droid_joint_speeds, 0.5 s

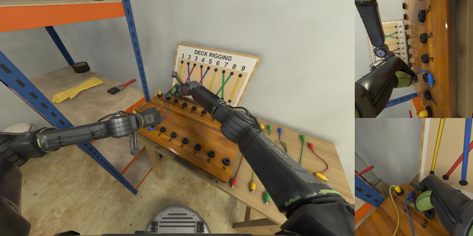R joints 74 -1 -67 31 66 -33 55, 742 56 80, 12 70 -71, 98 -20 -3, 2, tips 19 35 124, 16 58 125, 7 45 62, -10 43 56, -22 42 51. L joints 71 51 -84 126 26 -55 3, 506 124 97, 70 24 -68, -33 94 -1, 0, tips 14 -45 125, 16 -54 126, 7 -44 72, -10 -40 63, -21 -40 57. Torso joints 416. Base. Head 0 46. Camera 104 1 526, 69 0 -72, 0 -100 0

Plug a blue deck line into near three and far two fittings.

[0.00, 0.00, 0.00, 0.00, 0.00, 0.00, 0.00, 1.00, 0.000, 0.000, 0.000, 0.000, 0.000, 0.000, 0.000, 0.000, 0.000, 0.000, 0.000, 0.000, 0.000, 0.000, 0.000, 0.15, 0.05, 0.07, 0.07, 0.23, -0.08, -0.07, 1.00, 0.000, 0.000, 0.000, 0.000, 0.000, 0.000, 0.000, 0.000, -0.008, 0.000, 0.000, -0.007, -0.001, -0.001, -0.006, 0.000, 0.000, 0.000, 0.000, 0.00, 0.00]
